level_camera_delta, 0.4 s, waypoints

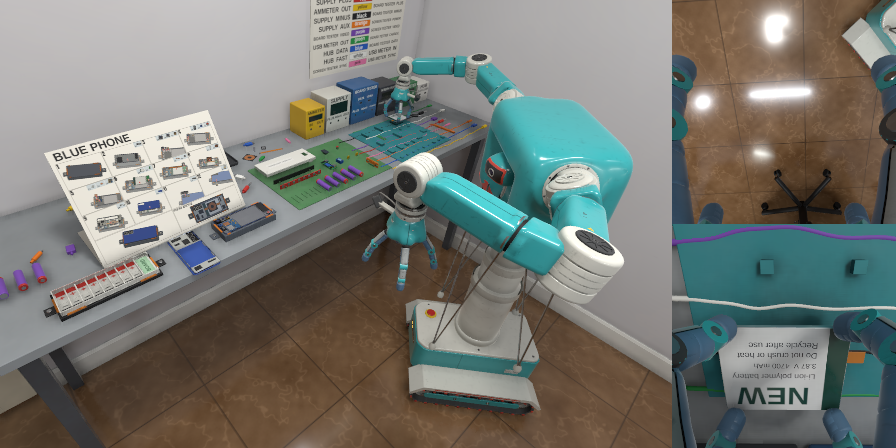R 317 688 1695, -1 100 1, -100 -1 3, 80, tips 0 -46 123, 48 0 123, 0 48 123, -47 0 123. L 170 574 614, 0 100 0, 11 0 99, 126, tips 0 73 123, 73 0 123, 0 -73 123, -73 0 123. Base. Camera 729, 3 62 79, 100 -6 0

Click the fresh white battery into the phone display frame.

R500479493500499500485t500510499i483500498m500482498r517500498 L500500500 B500500500
